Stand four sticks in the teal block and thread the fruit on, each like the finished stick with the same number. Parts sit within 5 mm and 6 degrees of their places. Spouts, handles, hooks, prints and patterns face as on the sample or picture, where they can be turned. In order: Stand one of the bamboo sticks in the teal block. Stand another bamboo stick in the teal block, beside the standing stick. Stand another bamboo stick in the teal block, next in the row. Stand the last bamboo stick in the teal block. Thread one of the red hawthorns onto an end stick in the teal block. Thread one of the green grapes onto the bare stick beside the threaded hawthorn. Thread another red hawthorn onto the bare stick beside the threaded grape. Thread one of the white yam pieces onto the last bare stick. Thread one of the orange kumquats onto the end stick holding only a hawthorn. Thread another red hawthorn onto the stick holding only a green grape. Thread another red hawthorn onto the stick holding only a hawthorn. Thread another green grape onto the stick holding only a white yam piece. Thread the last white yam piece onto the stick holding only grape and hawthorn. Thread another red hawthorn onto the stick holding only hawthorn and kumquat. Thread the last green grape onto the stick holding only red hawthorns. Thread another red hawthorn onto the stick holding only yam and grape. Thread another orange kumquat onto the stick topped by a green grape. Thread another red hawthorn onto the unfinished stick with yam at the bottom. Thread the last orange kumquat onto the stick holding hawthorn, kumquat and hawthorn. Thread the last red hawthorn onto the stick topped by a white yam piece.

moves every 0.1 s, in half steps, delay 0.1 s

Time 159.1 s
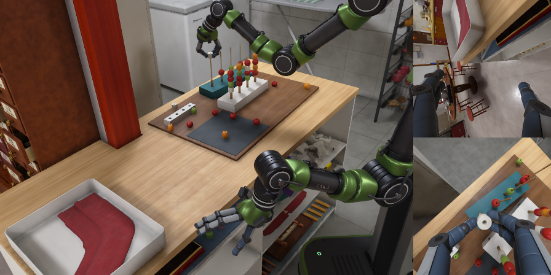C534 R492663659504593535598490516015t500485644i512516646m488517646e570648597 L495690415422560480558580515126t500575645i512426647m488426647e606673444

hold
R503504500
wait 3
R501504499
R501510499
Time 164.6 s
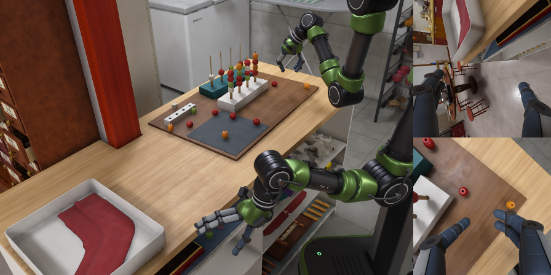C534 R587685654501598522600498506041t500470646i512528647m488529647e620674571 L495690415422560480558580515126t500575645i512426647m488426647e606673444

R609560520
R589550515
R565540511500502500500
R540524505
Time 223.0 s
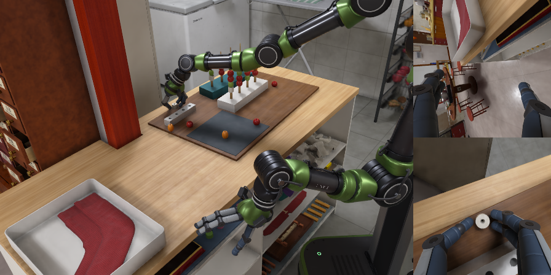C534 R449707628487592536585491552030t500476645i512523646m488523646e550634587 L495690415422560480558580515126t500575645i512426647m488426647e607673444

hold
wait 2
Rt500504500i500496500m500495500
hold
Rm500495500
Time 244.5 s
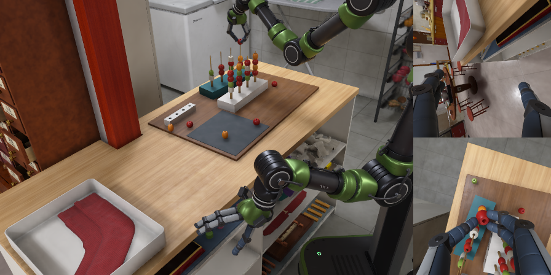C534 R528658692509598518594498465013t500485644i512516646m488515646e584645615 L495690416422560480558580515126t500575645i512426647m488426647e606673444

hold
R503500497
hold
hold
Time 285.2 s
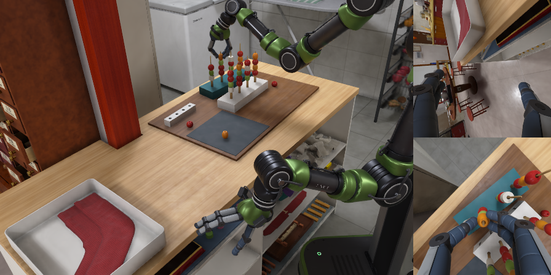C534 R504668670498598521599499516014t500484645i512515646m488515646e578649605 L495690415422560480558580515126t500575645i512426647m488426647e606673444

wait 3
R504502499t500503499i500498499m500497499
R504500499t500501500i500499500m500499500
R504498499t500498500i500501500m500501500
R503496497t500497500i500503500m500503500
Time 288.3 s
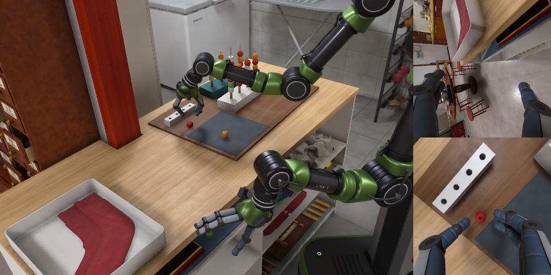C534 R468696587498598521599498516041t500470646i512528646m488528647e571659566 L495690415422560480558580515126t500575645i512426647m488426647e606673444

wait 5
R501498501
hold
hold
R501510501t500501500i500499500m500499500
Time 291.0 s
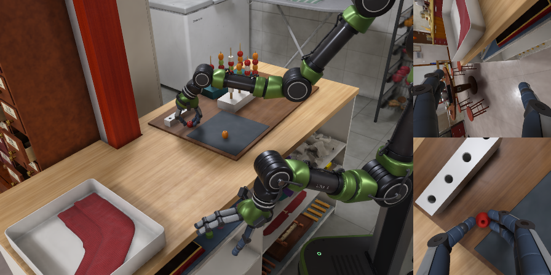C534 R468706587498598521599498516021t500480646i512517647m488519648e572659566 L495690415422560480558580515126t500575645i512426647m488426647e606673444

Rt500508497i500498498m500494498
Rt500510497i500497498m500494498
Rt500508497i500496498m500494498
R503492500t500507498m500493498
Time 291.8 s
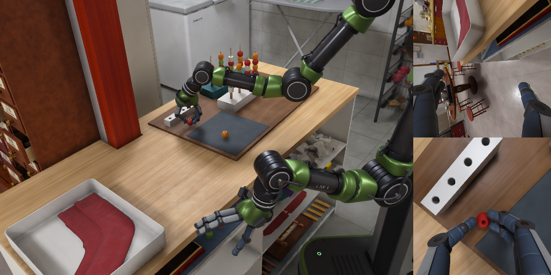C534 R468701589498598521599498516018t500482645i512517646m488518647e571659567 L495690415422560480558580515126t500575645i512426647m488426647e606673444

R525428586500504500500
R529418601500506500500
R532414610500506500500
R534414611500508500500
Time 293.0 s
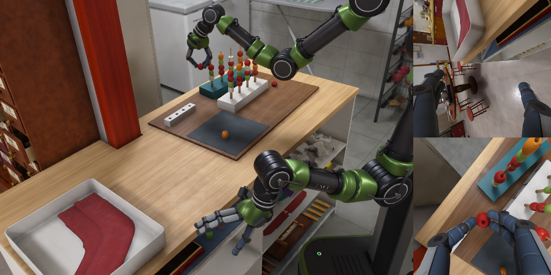C534 R483661642500598521600498505018t500482645i512517646m488518647e566647593 L495690415422560480558580515126t500575645i512426647m488426647e606673444

R525440575
R519460549
hold
R506490508
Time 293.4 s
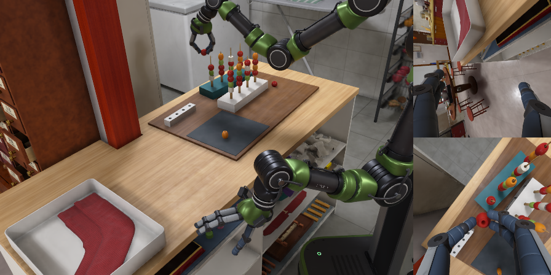C534 R486653652501598521600498504018t500482645i512517646m488518647e564642599 L495690416422560480558580515126t500575645i512426647m488426647e606673444

hold
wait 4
R501498496
hold
hold
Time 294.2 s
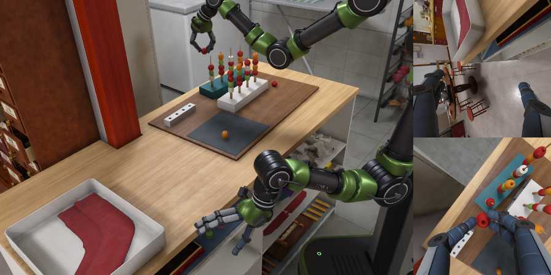C534 R486653653501598521600498504018t500482645i512517646m488518647e564642600 L495690416422560480558580515126t500575645i512426647m488426647e606673444

hold
hold
R510498504
R517500514
R529502525497500500500
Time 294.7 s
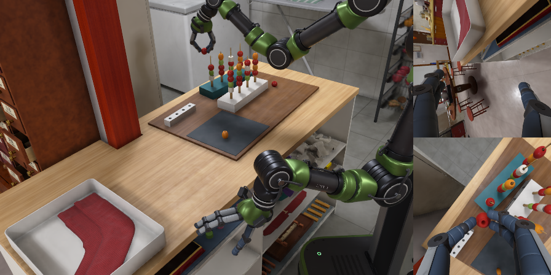C534 R487653653501598521600498504018t500482645i512517646m488518647e565642600 L495690415422560480558580515126t500575645i512426647m488426647e606673444

R533506532
R531508531497500500500
R524512524497500500500
R517514514
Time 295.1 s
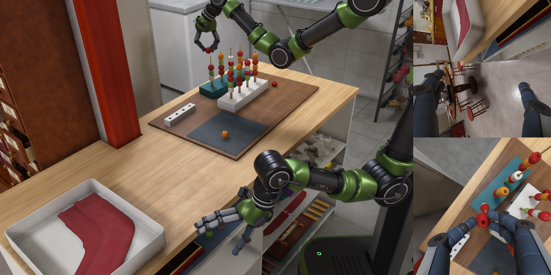C534 R491654658501598519600498504018t500482645i512517646m488518647e567643602 L495690416422560480558580515126t500575645i512426647m488426647e606673444

R509514506
R504516499
R503516497
R503518497
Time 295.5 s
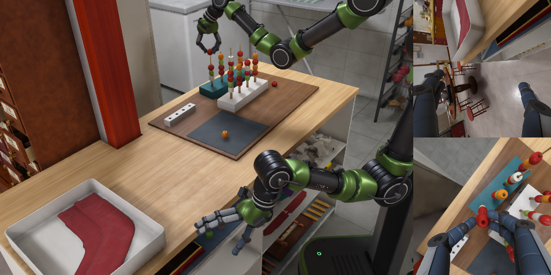C534 R492657659501598518600498504018t500482645i512517646m488518647e569644602 L495690416422560480558580515126t500575645i512426647m488426647e606673444

R501518499i500496499m500492497
R501520499
R501526499t500508498m500492497
R501528499t500509497i500495499m500492497
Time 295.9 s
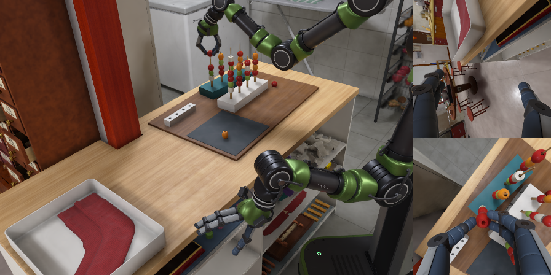C534 R492659659501598519600499504018t500482645i512517646m488518647e569645602 L495690415422560480558580515126t500575645i512426647m488426647e606673444

R503528500m500491497
R503524500
Ri500494499
hold
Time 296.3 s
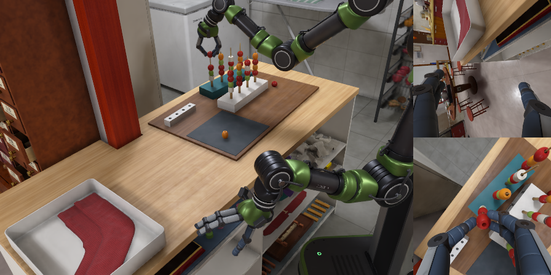C534 R492661659500598519600499504017t500483645i512517646m488518646e569645602 L495690415422560480558580515126t500575645i512426647m488426647e606673444

hold
R503524500
R504530501
R504538501
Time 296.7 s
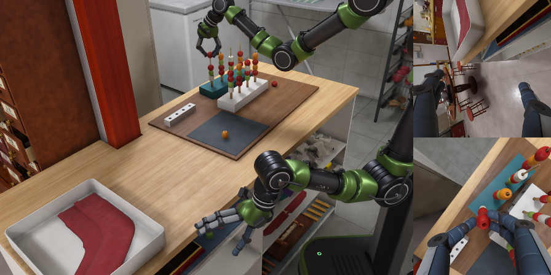C534 R492662659501598519600499504017t500483645i512517646m488518646e570646601 L495690415422560480558580515126t500575645i512426647m488426647e606673444

R503544503t500509497i500494498m500492498
R501538501
R503534500t500504499i500497499m500497500
R506530497m500498500
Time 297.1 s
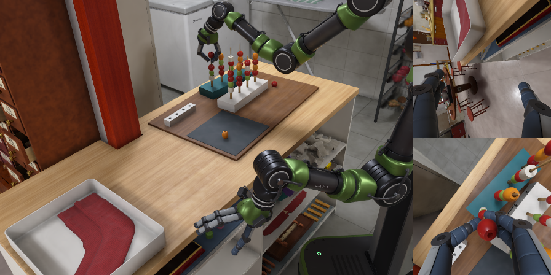C534 R492670660501598518600498504002t500492642i512511645m488510644e571648600 L495690416422560480558580515126t500575645i512426647m488426647e606673444

R503522497t500496503i500501502m500502502
R503514497t500498503i500500502m500499502
R501508499i500499502
R500498500t500502501i500496500
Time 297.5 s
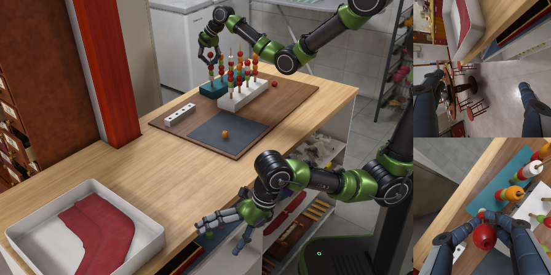C534 R492672659501598519600498504002t500490645i512511647m488506644e572649600 L495690415422560480558580515126t500575645i512426647m488426647e606673444

R500498500t500499500i500495500m500500502
Ri500495500m500499502
Rt500498500i500496500m500498501
Rt500501500i500500499m500503501
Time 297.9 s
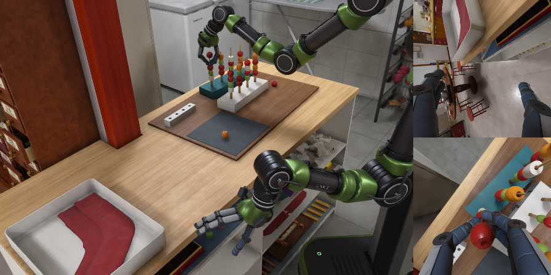C534 R492671660501598519600498504000t500488645i512506647m488505645e572648600 L495690415422560480558580515126t500575645i512426647m488426647e606673444

Rt500505499i500498499m500501500
Rt500508497i500496498m500499499
Rt500509497i500495498m500496499
Rt500507497
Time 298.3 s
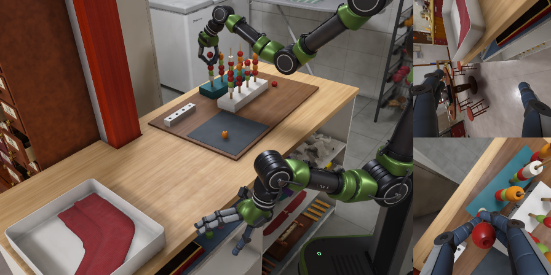C534 R492672660501598519600498504000t500493644i512503645m488505645e572648600 L495690415422560480558580515126t500575645i512426647m488426647e606673444

Rt500505498m500497499
Rt500502499i500499500m500499500
hold
Rt500499500i500501500m500501501
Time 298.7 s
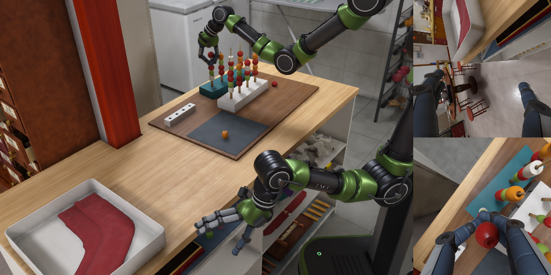C534 R492672660501598518600498504000t500493644i512504646m488504645e572648600 L495690415422560480558580515126t500575645i512426647m488426647e606673444

Rt500498501i500503501m500504502
Rt500489501i500512501m500513502
Rt500480501i500522501m500522502
Rt500478501i500522501m500518502
Ri500517500m500519501
Rt500493500m500513500
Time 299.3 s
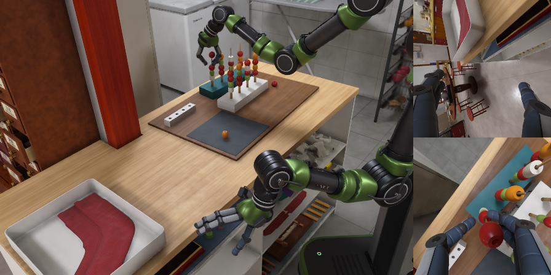C534 R492672660501598518600498504027t500476645i512521647m488519646e572648600 L495690415422560480558580515126t500575645i512426647m488426647e606673444

Ri500504500m500507500
hold
R503492497503500503500
R506484494504500504500
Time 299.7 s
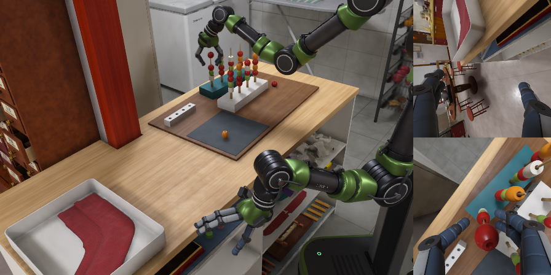C534 R492672660501598519600498504044t500469645i512530647m488530647e572649600 L495690416422560480558580515126t500575645i512426647m488426647e606673444

R508472491509500511500
R510460490513500515500
R510454490517500520500
R510450490519500521500
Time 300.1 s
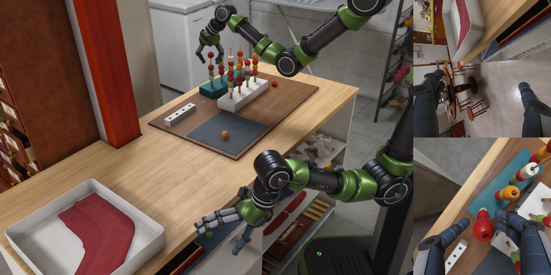C534 R493668659496597522600503504044t500469645i512530647m488530647e574651598 L495690416422560480558580515126t500575645i512426647m488426647e606673444

R507456490517502520500
R507464493513502515500
R504476496510500510500
R504488496506500506500
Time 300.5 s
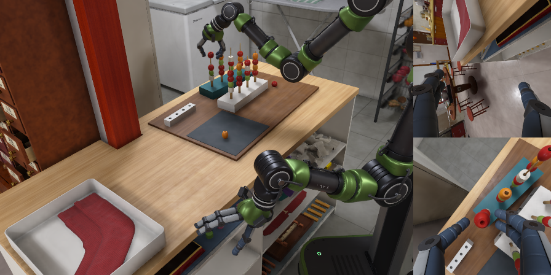C534 R493660658485593533599514504044t500469645i512530647m488530647e578655594 L495690415422560480558580515126t500575645i512426647m488426647e606673444

R503494497
hold
hold
R501496499t500505500i500495500m500495500
R501494499
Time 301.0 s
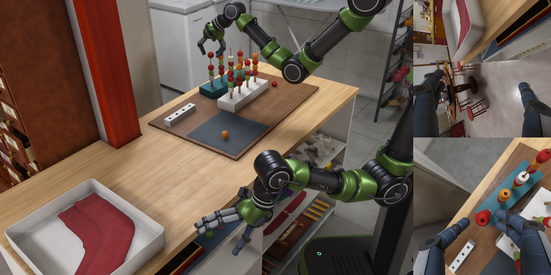C534 R493660658484593534599516504044t500469645i512530647m488530647e578656594 L495690415422560480558580515126t500575645i512426647m488426647e606673444

Rt500505500i500494500m500495500
Rt500501500i500499500m500499500
Rt500504499i500496499m500497499
Rt500502500i500498500m500498500
Rt500503499i500497499
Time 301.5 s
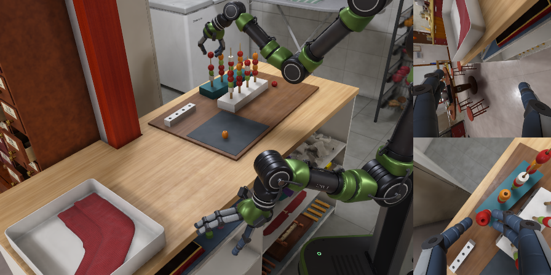C534 R493659658484593534599516504031t500476645i512524646m488525646e578656594 L495690416422560480558580515126t500575645i512426647m488426647e606673444

Rt500505499i500495499m500496499
Rt500504500i500495500m500496500
Rt500503501m500496501
Rt500502501i500497501m500497501
Rt500504500i500496500m500496500
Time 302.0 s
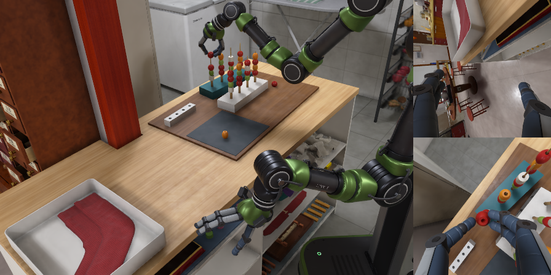C534 R493659658484593534599516504021t500481645i512518646m488520647e578656594 L495690416422560480558580515126t500575645i512426647m488426647e606673444

Rt500505500i500495500m500494500
Rt500499500i500499500
Rt500501500m500499500
Rt500504499i500497499m500498499
Rt500509497i500495498m500496498
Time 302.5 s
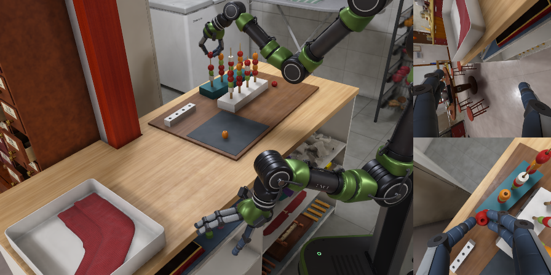C534 R493659658484593534599516504018t500482646i512516647m488517647e578656594 L495690415422560480558580515126t500575645i512426647m488426647e606673444

Rt500507497
R501498499497500497500t500506498i500494498m500495498
R500498500494500494500i500495499
R499498501487500490500
R496498504480500486500m500496499
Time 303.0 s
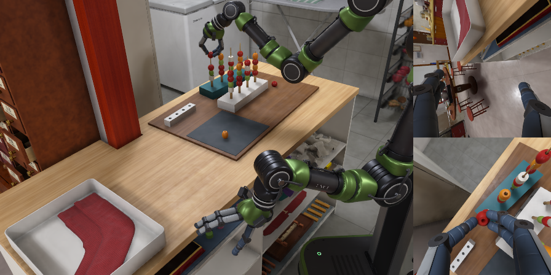C534 R493659658485593533599515504015t500484645i512516646m488516646e577655595 L495690415422560480558580515126t500575645i512426647m488426647e606673444

R496496507476500482500
R496496507474500480500
R497498506477500483500
R499498504481500487500t500504499
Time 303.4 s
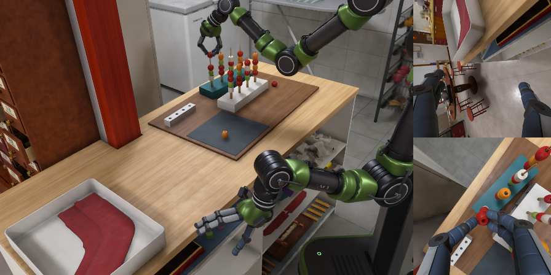C534 R492659659495598520600505503014t500484645i512516647m488515646e571647601 L495690415422560480558580515126t500575645i512426647m488426647e606673444

R500498503489500492500
Ri500495498
R501500499m500498499
hold
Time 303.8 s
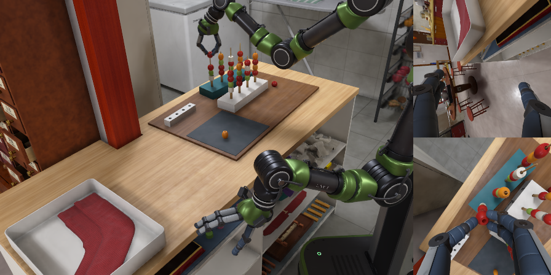C534 R492659659500599513600500503014t500484645i512516647m488515646e569644604 L495690416422560480558580515126t500575645i512426647m488426647e606673444

hold
R501498499494500494500
R500498500487500490500
R497498503479500482500
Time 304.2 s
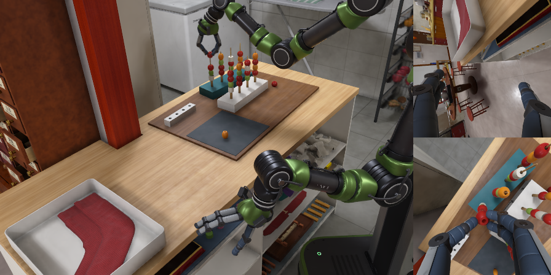C534 R492659659501599512600498503014t500484645i512515646m488515646e568642605 L495690415422560480558580515126t500575645i512426647m488426647e606673444

R497500503474500478500
R497498503476500479500
R499500501481500485500
R500500500489500492500
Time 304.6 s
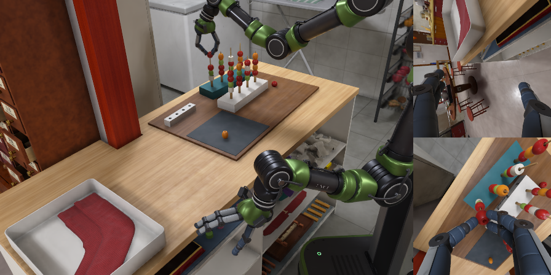C534 R491659659513599498599487504013t500485645i512515646m488515646e563632610 L495690416422560480558580515126t500575645i512426647m488426647e606673444

R501500499
R503498497499500499500
hold
hold
